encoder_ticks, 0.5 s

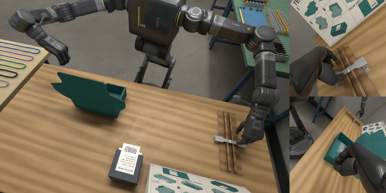R joints 74 51 -51 78 110 -103 -70, 467 -288 197, 0 0 -100, -20 98 0, 0, tips 13 41 124, 22 49 125, 4 50 125, -12 51 122, -28 53 109. L joints 74 92 -85 83 89 -42 4, 417 629 84, 0 0 -100, -98 -21 0, 21, tips 15 -22 124, 15 -71 125, 6 -44 75, -10 -40 66, -21 -39 60. Torso joints 320. Base. Camera 853 316 762, -54 -21 -82, -43 90 5
2890,2624,1465,2931,3304,881,1247,0,13,41,124,22,49,125,4,50,125,-12,51,122,-28,53,109,2894,3100,1083,2994,3064,1575,2095,21,15,-22,124,15,-71,125,6,-44,75,-10,-40,66,-21,-39,60,320,0,0,2048

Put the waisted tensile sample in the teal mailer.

2890,2624,1464,2930,3304,881,1247,0,14,44,122,23,51,125,4,50,124,-12,51,122,-28,53,109,2859,3085,1057,2982,3066,1635,2104,21,15,-21,124,15,-72,125,6,-44,75,-10,-40,66,-21,-39,60,320,0,0,2048
